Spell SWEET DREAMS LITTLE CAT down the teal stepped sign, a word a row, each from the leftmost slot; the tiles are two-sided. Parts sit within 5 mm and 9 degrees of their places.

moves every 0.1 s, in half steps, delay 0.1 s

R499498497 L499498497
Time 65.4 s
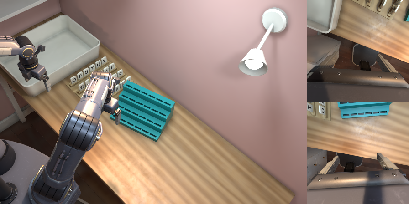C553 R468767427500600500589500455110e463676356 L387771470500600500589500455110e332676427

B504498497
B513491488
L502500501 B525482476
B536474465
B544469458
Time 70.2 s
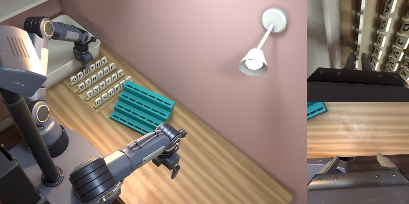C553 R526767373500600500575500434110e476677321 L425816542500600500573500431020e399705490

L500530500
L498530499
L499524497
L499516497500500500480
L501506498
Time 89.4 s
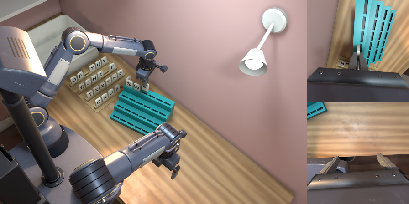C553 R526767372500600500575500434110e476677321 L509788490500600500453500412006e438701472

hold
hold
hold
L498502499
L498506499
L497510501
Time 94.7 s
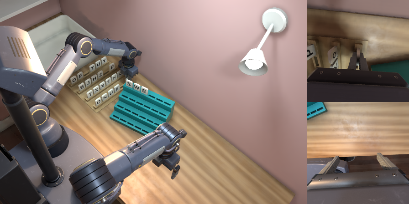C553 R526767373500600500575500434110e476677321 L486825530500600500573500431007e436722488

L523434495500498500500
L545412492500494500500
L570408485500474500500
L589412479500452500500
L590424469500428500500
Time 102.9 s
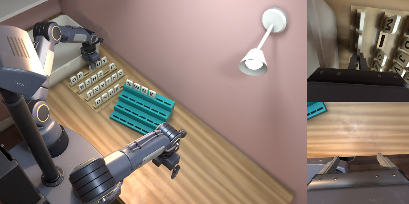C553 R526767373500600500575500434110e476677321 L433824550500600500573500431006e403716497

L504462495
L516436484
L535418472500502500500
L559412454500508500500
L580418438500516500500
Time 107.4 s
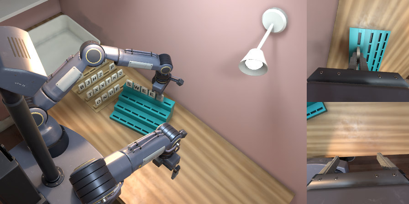C553 R526767373500600500575500434110e476677321 L528795479500600500453500411006e453714468

L498502499500500500514
L498500499
hold
hold
hold
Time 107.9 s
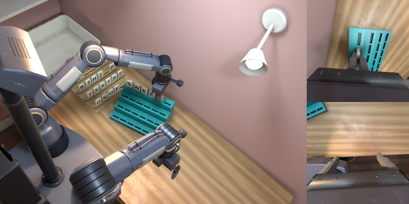C553 R526767373500600500575500434110e476677321 L528796479500600500453500411020e454715468

hold
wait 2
L496480499
L492460504
L480444516e475478511
L458442537500494500500
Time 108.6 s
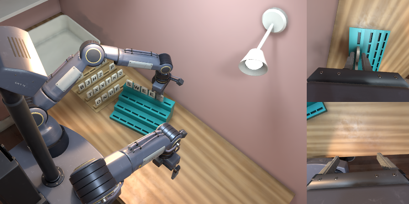C553 R526767372500600500575500434110e476677321 L527791480500600500453500411020e451712468

L429456563500474500500
L406478580500452500500
L396498590500434500500
L394512591500424500500
L399526589500422500500
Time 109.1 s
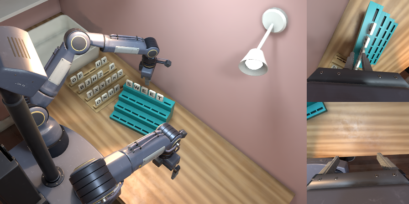C553 R526767373500600500575500434110e476677321 L507785497500600500488500401020e434702476

L399538587500422500500
L402552585499426502500
L406560580500430500500
L408570579500434500500
L411574576500442500500
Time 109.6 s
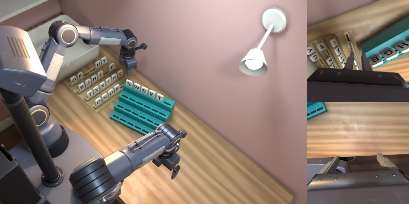C553 R526767373500600500575500434110e476677321 L482797519500600500553500415020e423703482

L423578567500460500500
L435576556500478500500
L459556535500492500500
L475536519
L491516508
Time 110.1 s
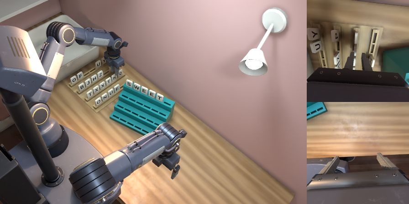C553 R526767373500600500575500434110e476677321 L466815533500600499573499431020e420711490

hold
hold
L499498497
L499500497
L499512497
L499526496
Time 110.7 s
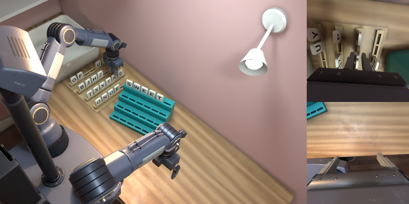C553 R526767373500600500575500434110e476677321 L465817534500600500572500431020e420712490

L499536497
L501536498
L498528499
L499518497502500501479
L498508499
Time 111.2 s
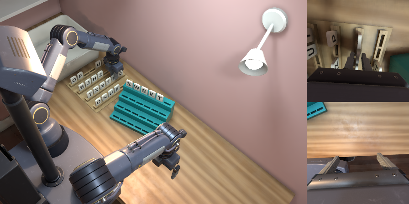C553 R526767373500600500575500434110e476677321 L465825534500600500572500431020e422716492

hold
hold
hold
hold
L498496499
L499482497
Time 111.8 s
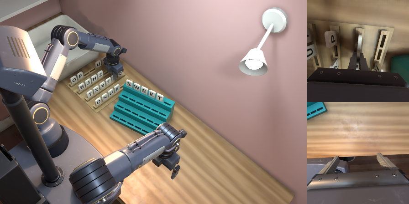C553 R526767373500600500575500434110e476677321 L466826534500600500572500431007e422717492

L499460497
L501424498
L497396495e472448478
L495396477500496500500
L490414454498484499500
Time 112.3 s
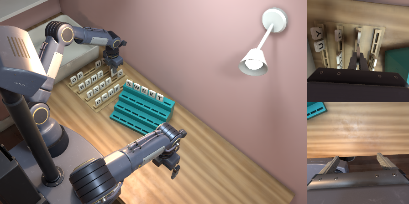C553 R526767373500600500575500434110e476677321 L465807532500600501573501432007e417706487

L492440430498454499500
L494458418500422500500
L504474413500400500500
L511482417500390500500
L520492422498388499500
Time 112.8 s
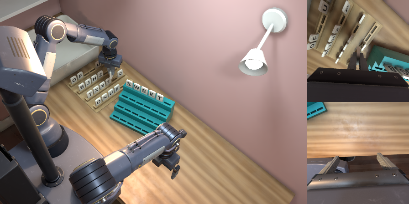C553 R526767373500600500575500434110e476677321 L465797513500600501600500493007e417691473

L527498425498386499500
L538504430498386499500
L546510433500388500500
L554516440500406500500
L556520445500428500500
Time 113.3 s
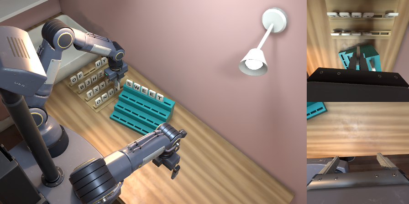C553 R526767373500600500575500434110e476677321 L476799495500600500563500577007e429687460

L547518459500456500500
L532512475
L515504488501496498500
hold
hold
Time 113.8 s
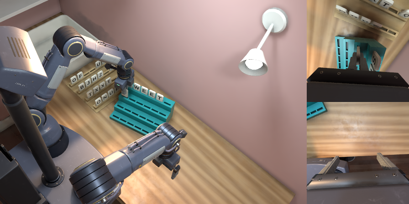C553 R526767373500600500575500434110e476677321 L484802489500600500547500588007e436689456

L498500499
hold
L498504499
L497506501
L497510501
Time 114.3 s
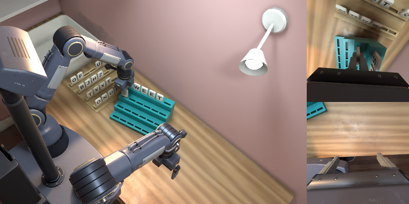C553 R526767373500600500575500434110e476677321 L484802489500600500547500588007e437690456

L499510502
L500510500
L498510499
L498510499
L498510499
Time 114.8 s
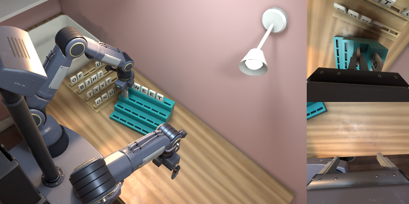C553 R526767373500600500575500434110e476677321 L484805489500600500547500588007e438691457

L498506499
L498504499500498500514
hold
L498500499500500500500
hold
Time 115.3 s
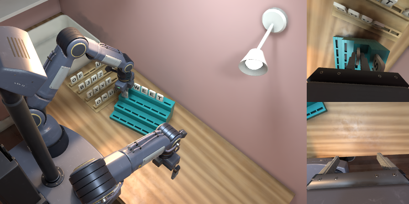C553 R526767373500600500575500434110e476677321 L484807489500600500546500589021e439692458

hold
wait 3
L498482499
L494462500
L484444503500506500500
L473438506500518500500
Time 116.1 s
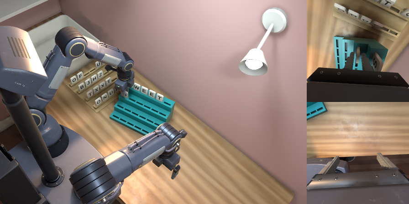C553 R526767373500600500575500434110e476677321 L483802490500600500547500588021e435689456

L463450511500548500500
L456470513500580500500
L451492515500602500500
L451506513499610502500
L451520513499616502500e454506544
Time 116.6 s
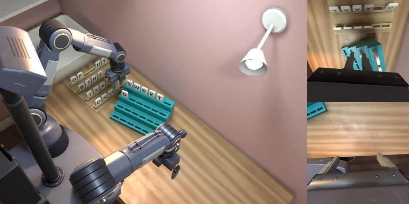C553 R526767373500600500575500434110e476677321 L473794493500600500589500546021e422684461

L451532513500614500500
L451546515500616500500
L453558514500610500500
L456570513500590500500
L456576511500568500500
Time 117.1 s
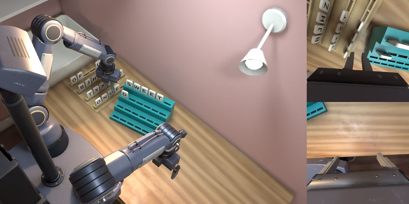C553 R526767373500600500575500434110e476677321 L461805496500600500587500450021e414690473

L468560506500538500500
L478542503
L489520503
L496506501500500500500
hold
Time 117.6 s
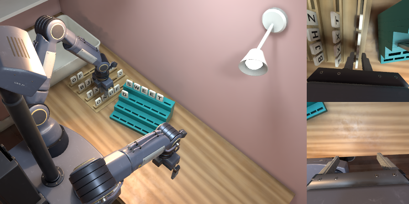C553 R526767373500600500575500434110e476677321 L455817498500600500573500431021e415694478

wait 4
L501498498
hold
hold
hold
L496514499
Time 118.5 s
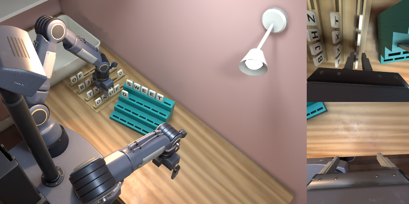C553 R526767373500600500575500434110e476677321 L456816498500600500572500431021e415694478

L496528499
L496536499
L500534500
L498528499
L498520499501500498479
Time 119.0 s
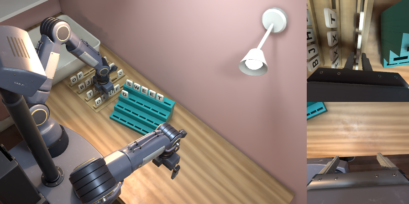C553 R526767373500600500575500434110e476677321 L456825498500600500572500431021e419699481

hold
hold
hold
hold
hold
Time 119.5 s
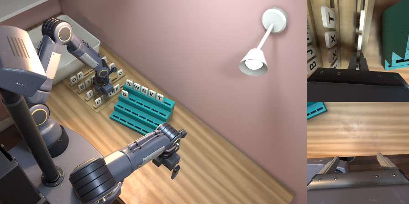C553 R526767373500600500575500434110e476677321 L456826498500600500572500431007e419699481

hold
L499484497
L501464498
L506430496
L515404492500494500500
L532390487500474500500
L548396482499450502500
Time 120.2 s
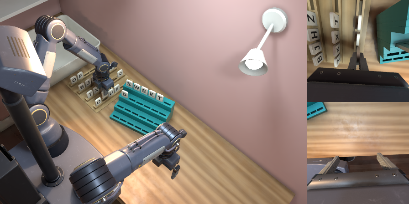C553 R526767373500600500575500434110e476677321 L458810497501600500575500433007e413690473

L558408479499424502500
L556424477500406500500
L556436477500396500500e524484460
L556446477500394500500
L558460477498390499500
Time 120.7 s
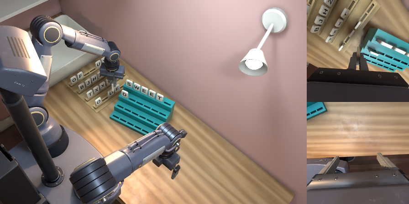C553 R526767373500600500575500434110e476677321 L472790492500600500600500502007e418684461

L558470477501390498500
L556484478500392500500
L556496478500400500500
L553516480501426498500
L548536482501454498500
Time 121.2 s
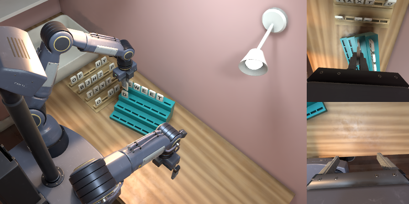C553 R526767373500600500575500434110e476677321 L487785486500600500559501581007e431685453

L530560487500478500500
L515574494
L501566498
L498542499
L498518499
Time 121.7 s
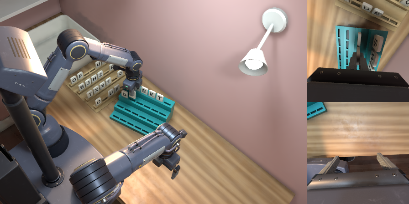C553 R526767373500600500575500434110e476677321 L493800484499600500547500589007e441692454

hold
hold
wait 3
L498502499
L498506499
L498510499
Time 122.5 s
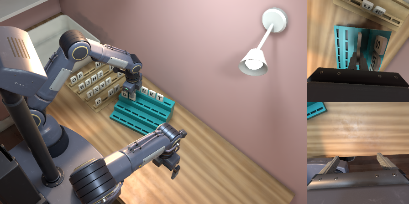C553 R526767373500600500575500434110e476677321 L493802484500600500547500588007e442693455

L498510499501500498500
L496510499
L496510499
L498512499
L498510499
